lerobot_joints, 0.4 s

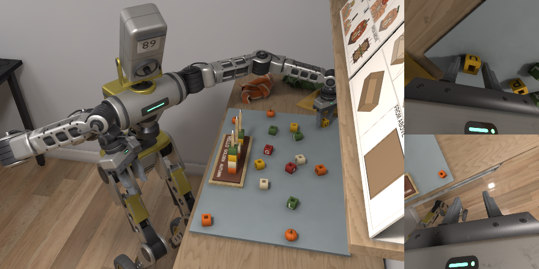R joints 137 68 -104 112 110 -90 20, 410 -275 276, 34 16 -93, 42 -91 0, 47. L joints 103 72 -119 45 105 -81 -40, 399 653 34, -1 0 -100, -20 -98 0, 47. Torso joints 336. Base. Camera 1155 -653 1027, -62 51 -59, 66 75 -4
{"right_j1.pos": 136.5, "right_j2.pos": 67.7, "right_j3.pos": -104.2, "right_j4.pos": 111.7, "right_j5.pos": 109.5, "right_j6.pos": -89.8, "right_j7.pos": 20.2, "right_grip.pos": 43, "left_j1.pos": 102.6, "left_j2.pos": 71.8, "left_j3.pos": -119.1, "left_j4.pos": 45.5, "left_j5.pos": 104.7, "left_j6.pos": -81.0, "left_j7.pos": -40.3, "left_grip.pos": 43, "t1.pos": 335.5, "forward.pos": 0.0, "left.pos": 0.0, "turn_left.pos": 0.0}

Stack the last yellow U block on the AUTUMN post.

{"right_j1.pos": 136.5, "right_j2.pos": 67.7, "right_j3.pos": -104.2, "right_j4.pos": 111.7, "right_j5.pos": 109.5, "right_j6.pos": -89.8, "right_j7.pos": 20.2, "right_grip.pos": 43, "left_j1.pos": 102.6, "left_j2.pos": 71.8, "left_j3.pos": -119.0, "left_j4.pos": 45.4, "left_j5.pos": 104.7, "left_j6.pos": -81.0, "left_j7.pos": -40.3, "left_grip.pos": 0, "t1.pos": 335.5, "forward.pos": 0.0, "left.pos": 0.0, "turn_left.pos": 0.0}
